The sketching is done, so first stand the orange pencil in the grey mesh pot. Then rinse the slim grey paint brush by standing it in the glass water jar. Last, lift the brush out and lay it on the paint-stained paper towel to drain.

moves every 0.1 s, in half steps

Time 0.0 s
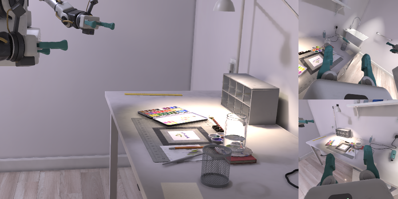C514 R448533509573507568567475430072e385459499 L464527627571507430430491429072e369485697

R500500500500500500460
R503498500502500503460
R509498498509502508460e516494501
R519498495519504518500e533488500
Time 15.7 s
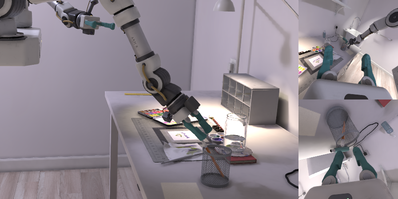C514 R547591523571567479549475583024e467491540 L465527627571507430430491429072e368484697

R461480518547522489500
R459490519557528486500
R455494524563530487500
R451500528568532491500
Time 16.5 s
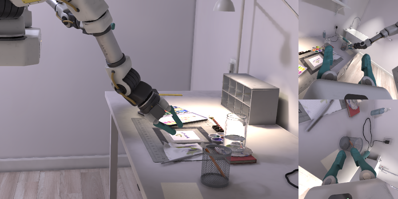C514 R527592534574567507566426506012e453492506 L464527627571507430430491429072e368484697

R450528530568530506500
R452532529568530511500
R455536527567530515500
R461538525566530517500
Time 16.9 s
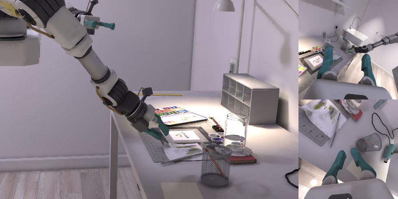C514 R518598538572566521568437463012e441506492 L464527627571507430430491429072e369484697

R467540523565530519500
R473540518563528523500
R478540514561528527500
R490538510552526526500
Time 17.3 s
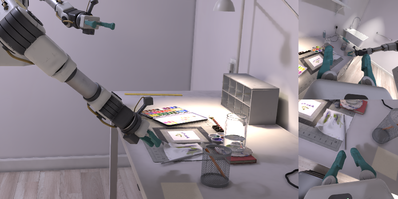C514 R513608543566565537563478426012e431522488 L464527627571507430430491429072e369484697

R498534507544522524500
R501526502531514517500
R500518500518508511500
hold
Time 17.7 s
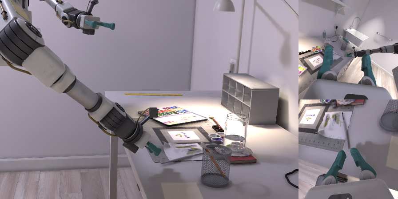C514 R513613543563564543557500418012e429529489 L465527627571507430430491429072e369484697

hold
R498498501500500500500
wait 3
R506506505
R515516513500502500500
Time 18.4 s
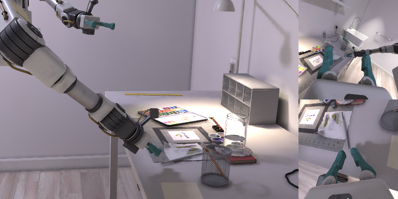C514 R514614543563564544557500418012e430529490 L464527627571507430430491429072e369484697

R528528527
R537536535
R533536530499502498500
R519532518
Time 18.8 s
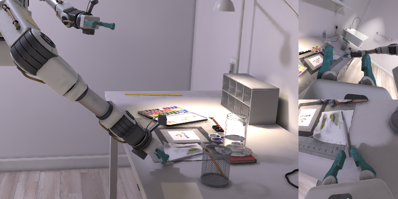C514 R520621549563564543556500417012e436536497 L465527627571507430430491429072e369484697

R508524507
R501516502500502500500
R498508501
hold
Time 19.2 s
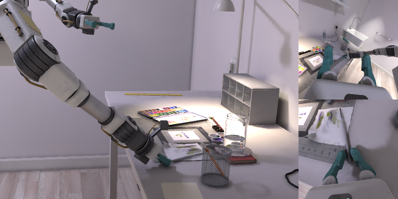C514 R521625550564564542555500416012e437540500 L464527627571507430430491429072e368484697

hold
R497504500500500500494
R497504500500500500494
R497504500500500500494
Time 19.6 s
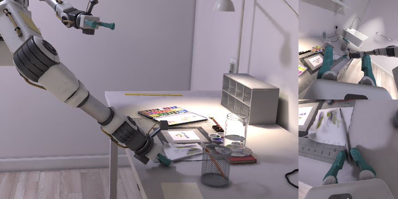C514 R521625550564564542555500416012e436540500 L464527627571507430430491429072e369484697

hold
R498504501
hold
hold
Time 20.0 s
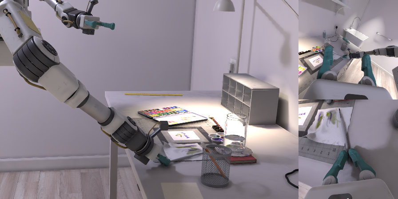C514 R522625550565564542555499416004e436540500 L464527627571507430430491429072e369485697

hold
hold
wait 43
R497494502
R497484502
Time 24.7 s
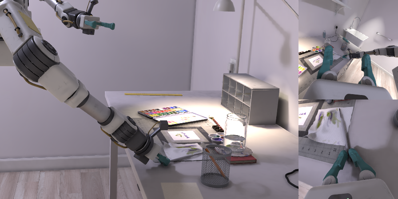C514 R521625550564564542555500416004e436540500 L464527627571507430430491429072e369485697

R500466500
R500454500
R497458500
R497470500
